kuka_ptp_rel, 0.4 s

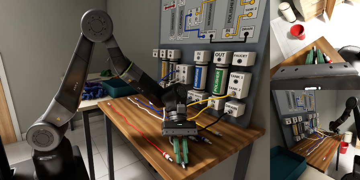R joints 22 37 94 -45 64 124, 421 -349 816, -32 -55 -77, -86 50 0, 12. Torso joints 273. Base. Camera 92 -628 1171, 47 83 -29, 87 -50 -1

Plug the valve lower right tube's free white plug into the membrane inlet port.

PTP_REL {A1 -0.25, A2 -4.50, A3 -1.17, A4 1.13, A5 2.74, A6 -5.22}
GRIP(0.0)
